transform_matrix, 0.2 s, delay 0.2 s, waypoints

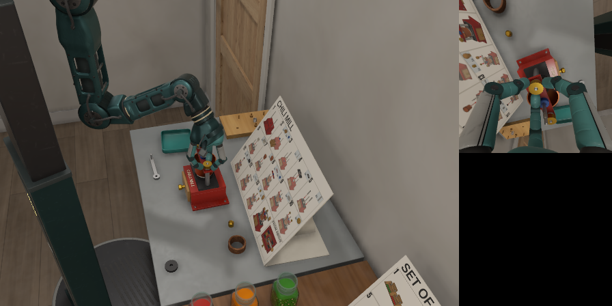R 286 -221 162, 1 0 -100, -33 94 0, 26, tips 0 -21 152, 19 11 152, -18 10 152. Base. Camera -211 -985 1025, 45 59 -67, 81 -58 3
matrix: -0.943 -0.334 0.005 0.286 -0.334 0.943 -0.002 -0.221 -0.004 -0.004 -1.000 0.162; gripper: 0.026; thumb: 0.000 -0.021 0.152; index: 0.019 0.011 0.152; middle: -0.018 0.010 0.152
base: 0.000 0.000 0.000

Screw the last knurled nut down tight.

matrix: -0.943 -0.332 0.005 0.286 -0.332 0.943 -0.002 -0.221 -0.004 -0.003 -1.000 0.161; gripper: 0.006; thumb: 0.000 -0.006 0.146; index: 0.001 0.001 0.143; middle: -0.001 0.001 0.144
